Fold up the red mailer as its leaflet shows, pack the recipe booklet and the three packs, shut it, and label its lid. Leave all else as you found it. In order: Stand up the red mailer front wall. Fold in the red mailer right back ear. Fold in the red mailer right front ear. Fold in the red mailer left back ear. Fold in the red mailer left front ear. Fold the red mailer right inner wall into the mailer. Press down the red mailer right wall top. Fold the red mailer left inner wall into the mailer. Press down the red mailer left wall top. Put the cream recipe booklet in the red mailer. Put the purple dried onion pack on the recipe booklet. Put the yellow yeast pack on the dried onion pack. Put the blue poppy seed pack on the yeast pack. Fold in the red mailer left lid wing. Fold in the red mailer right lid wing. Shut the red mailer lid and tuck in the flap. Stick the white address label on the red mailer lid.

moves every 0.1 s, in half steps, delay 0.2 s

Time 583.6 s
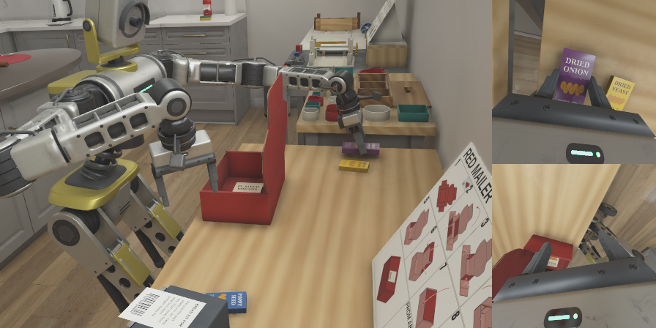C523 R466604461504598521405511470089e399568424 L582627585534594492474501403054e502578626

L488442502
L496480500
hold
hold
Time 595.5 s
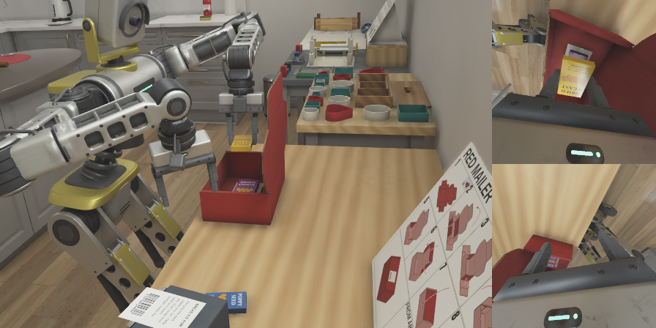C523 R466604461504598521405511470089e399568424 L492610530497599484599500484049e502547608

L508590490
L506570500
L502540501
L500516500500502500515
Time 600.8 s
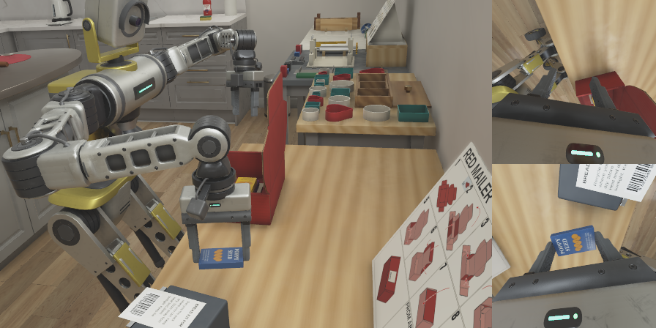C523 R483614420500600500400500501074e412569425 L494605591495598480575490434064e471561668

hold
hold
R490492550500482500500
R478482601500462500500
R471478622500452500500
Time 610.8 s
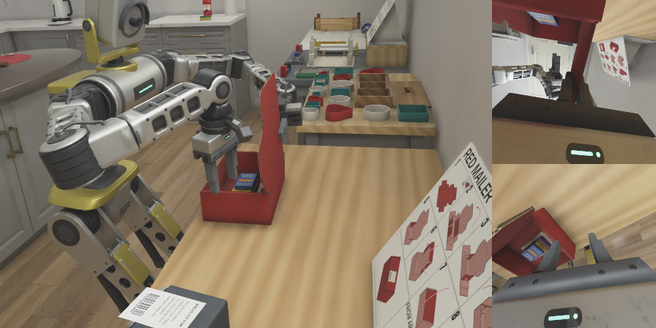C523 R482605473494598517434509425059e425568428 L514601534480520404597492478009e491579649

R563484474558550528500e528512510
R573486487561552525504e533516514
R576488495563552521500
R577490497563552520505
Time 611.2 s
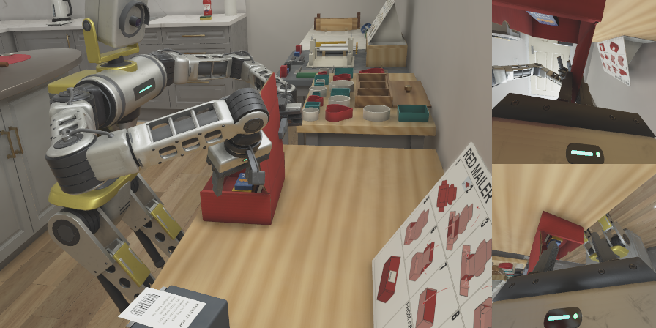C523 R492601465484579560409512459068e431571430 L514601534480520404597492478009e491579649

R582492501564552513500
R584494511561550504500
R570498544548540498500
R547500574531528498500
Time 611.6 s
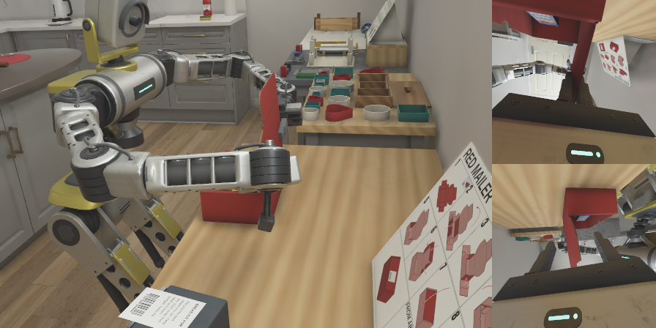C523 R509599465506540591400510502073e436580433 L514601534480520404597492478009e491579649

R505502562516514498500
R464504535505506498503
R451504525
R454504533
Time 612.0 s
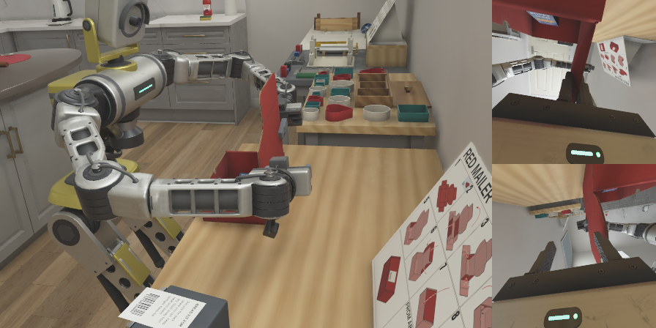C523 R513599477523520595403509522076e429585431 L514601534480520404597492478009e491579649

R465504544e470492488
R472504553
R478502558
R484500560
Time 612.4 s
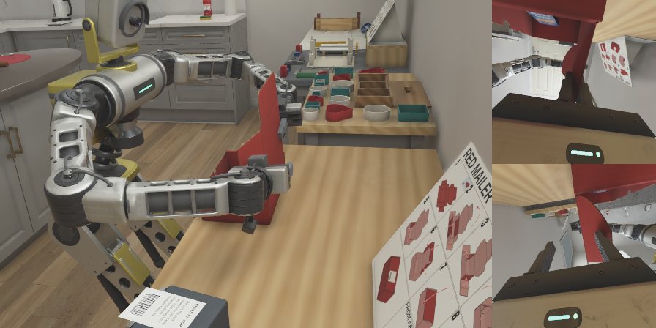C523 R505599485523521595403509522076e421584428 L514602534479520404597492477009e491579649

R499496556
R516490550
R521488543
R517488537500500500469
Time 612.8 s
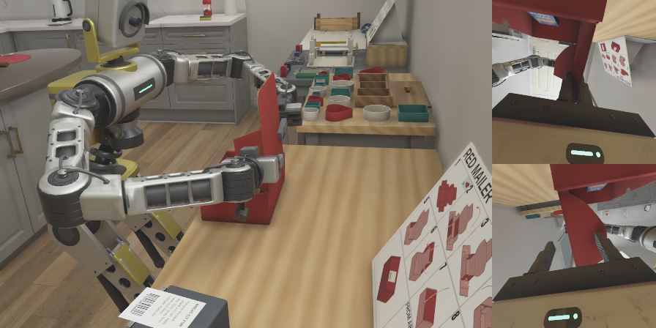C523 R504599495523521595403509521076e422585429 L514601534479520404597492477009e491579649

R509488530
R503490523500500500460 L500502500501498498500
R502494512500500500460
R500498504500500500466
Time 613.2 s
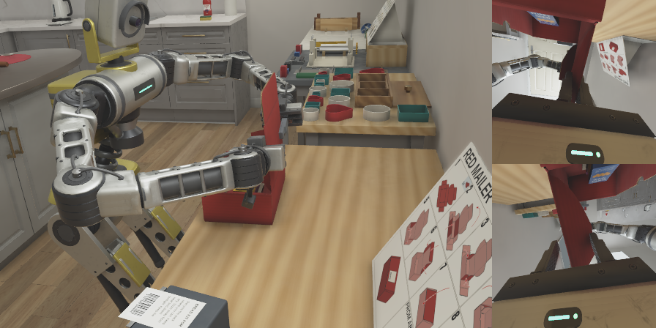C523 R507596503522521595403509521035e426585430 L515602534481520404597491479009e491579650

R501500503
hold
hold
hold
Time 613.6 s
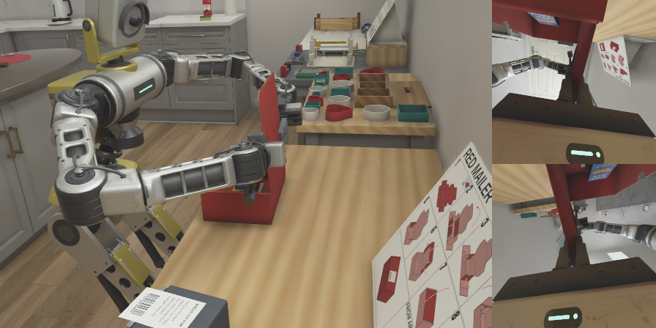C523 R507596503521521595402509520009e427585430 L514602535480520404597491478009e491579649

hold
L502502496502498501531
hold
L501500498
hold
L504502506500498500535
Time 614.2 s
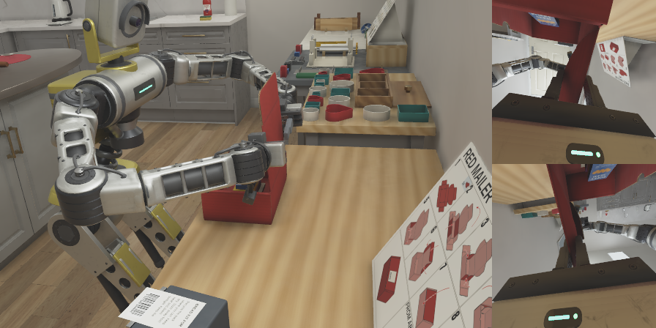C523 R508596504522521595403509521009e426585430 L514602534480520404597492478040e491579649

L510508513
L509514525
L504516536
L501516546e478498528
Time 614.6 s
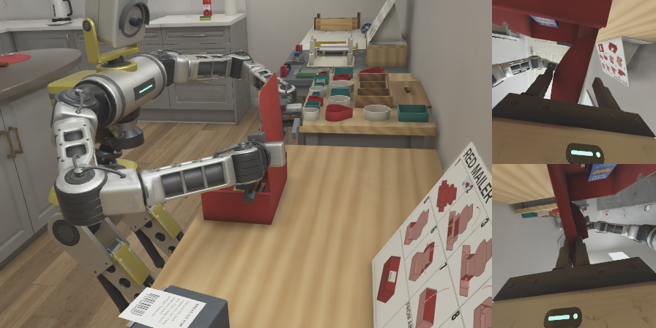C523 R508596504523521595403509521009e426585430 L515603536481521404597492479075e490580651

L499516554e474496531
L510512554e476498527
L527506546e488500512
L526474541510500498472e489474515
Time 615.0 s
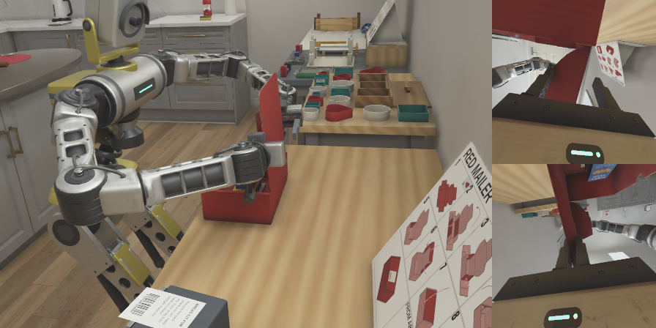C523 R507596504522521595403509521009e426585430 L516606547481521404597492479075e484579657

L505426541529500497500
L491390533545498497465
L496380516554496496500
L512384488561498495485
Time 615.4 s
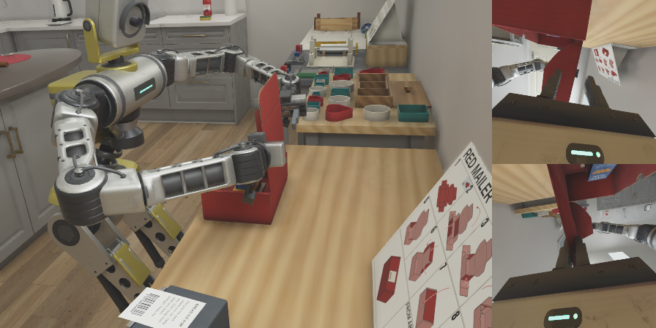C523 R507596504522521595403509521009e426585430 L519596556482534408597493478033e482568661

L526392457570498494500e557374398
L522410427568498493495e555366362
L500438400558498491500e537382347
L481468384550498490500
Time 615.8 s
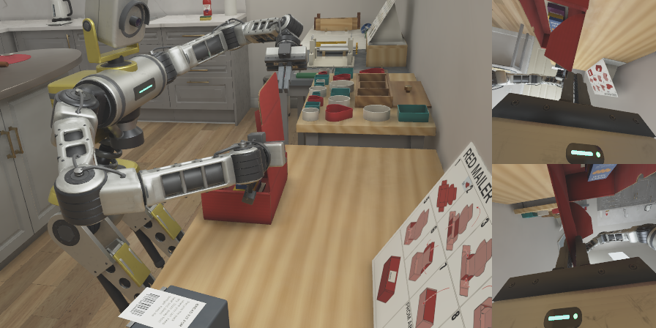C523 R508596504522521595403509521009e426585430 L522572551486573433598499478000e491543642

L468490379543500490500
L464500377536500491500
L467506376530500491500
L459508405520500493500
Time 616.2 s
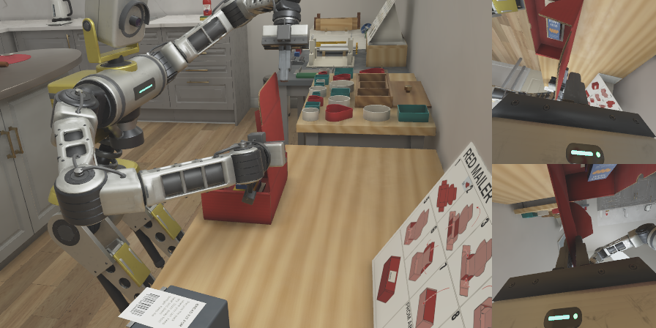C523 R507596504522521595403509521009e426585430 L517566523492594466598500479000e493528607

L440508456508500497500e477478460
L436510497
L440518510
L448532506
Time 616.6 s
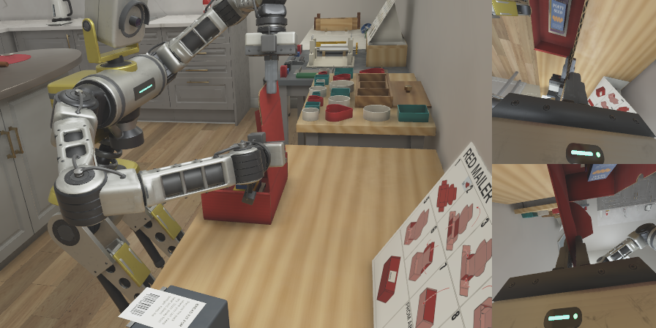C523 R507596504522521595403510520009e426585430 L506568512497597474598498479000e488524595

L455544505
L466552503
L478552502
L487546499
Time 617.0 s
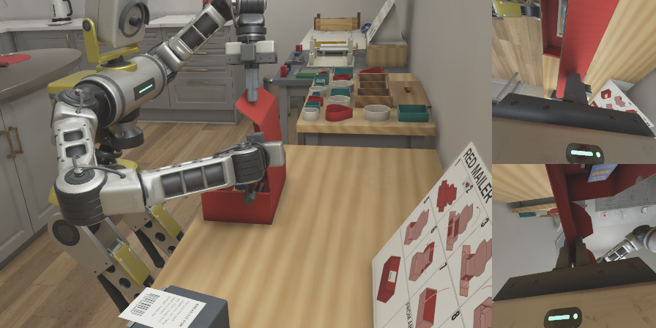C523 R507596504521521595402511519009e426585430 L498576513497597474598497479000e489523599

L494536500
L496526498
hold
L496512500
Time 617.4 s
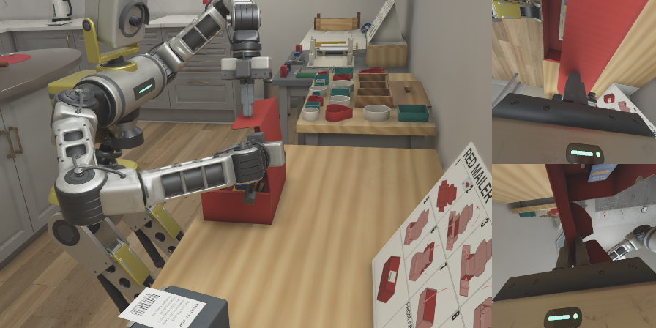C523 R507596504521521595402510519009e426585430 L497582513497596474598497479000e490525599

hold
hold
L495514502
L493518501
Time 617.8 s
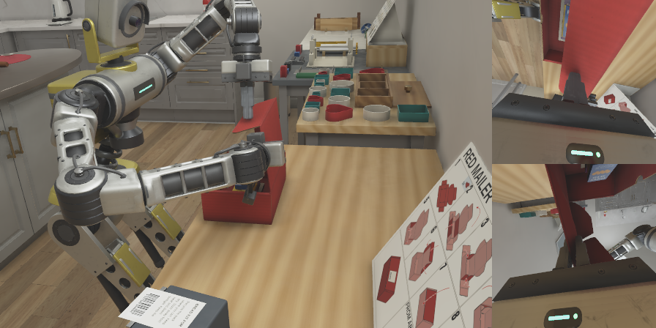C523 R507596504521521595402510519009e426585430 L497582513497596474598497479000e490525599

L493516501
hold
hold
hold
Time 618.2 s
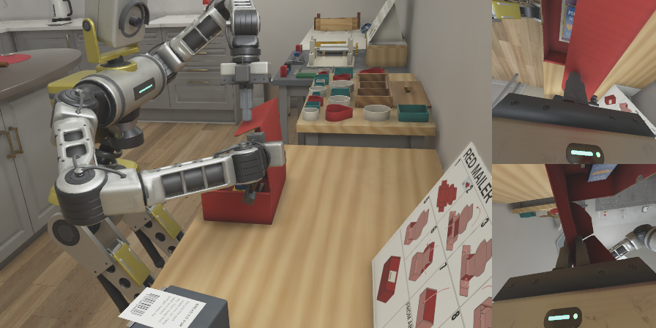C523 R507596504521521595402510519009e427585430 L496583513497596474598498479000e490525599

hold
R504498500501504503532
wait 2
R500500500
R502504496500502500534
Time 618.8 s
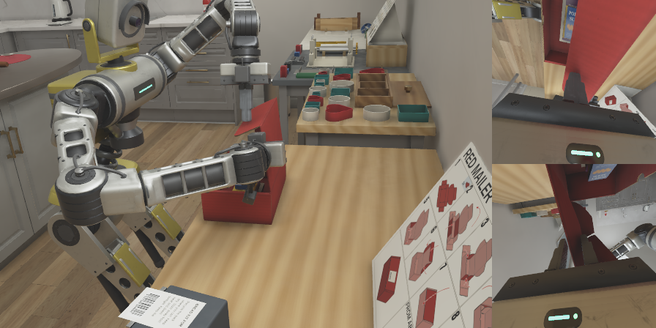C523 R507596504522521595403509521041e426585430 L496584513496596474598498479000e490525599

R506508490500500500500
R503510477
R492512466
R483514458
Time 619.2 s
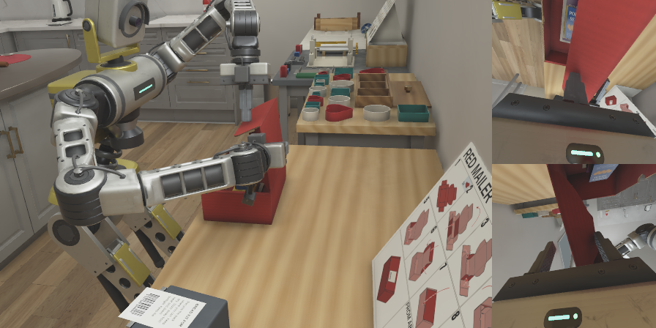C523 R508597501522521595402509520075e426585430 L496584513496596474598498479000e490525599

R479514450
R487510447
R507502447
R523500455506500518503e524494505
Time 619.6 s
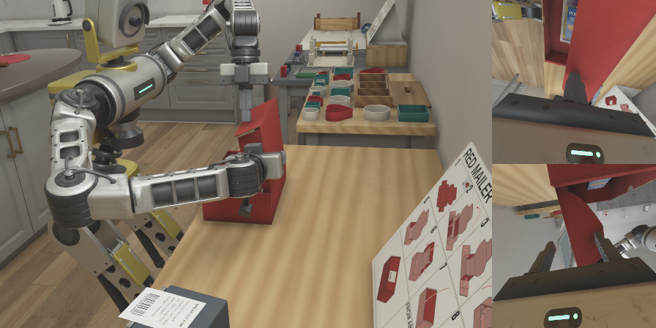C523 R504600491522521595403509521075e421585428 L496584513496596474598498479000e490525599

R530502469514500545500e547494513
R532506481518500566500
R531510487518500572500
R526518494518502572500
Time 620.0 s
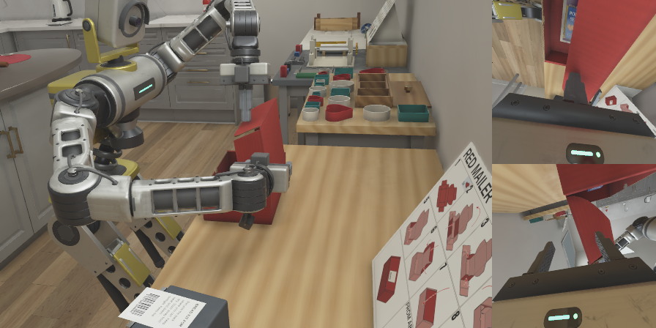C523 R510600484517518597404479520078e429585431 L496584513496596474598498479000e490525599

R520524504520504573500
R512528514520504573500
R504530521518504572500
R501528533519504570500
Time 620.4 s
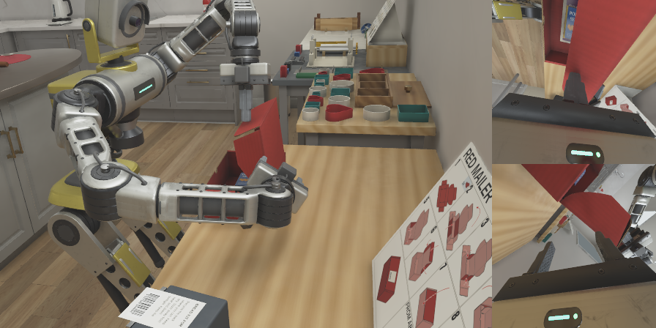C523 R514605484510511599430430515078e438587435 L496584513496596474598498479000e490525599

R502526546517504568500e510508508
R506524570515504563500
R509518593513504557500
R500514584508504534500 L491508501499500497500
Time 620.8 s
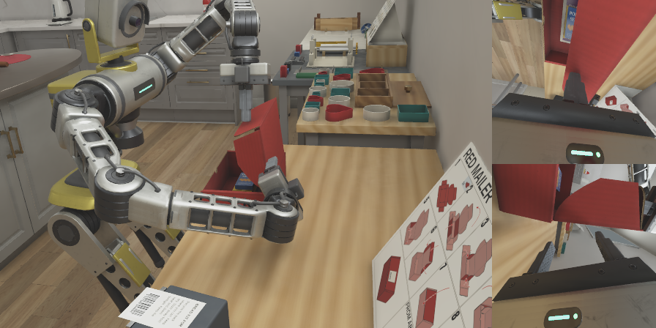C523 R515610494509503600474404505078e440589438 L496584513496596474598498479000e490526599

R483508547498502495500 L471518501498500495500
R475502513492500466500 L453530504499500493500e486478503
R478502502492500458500 L445542508499500491500
R482506501490500455500 L444554509498500488500
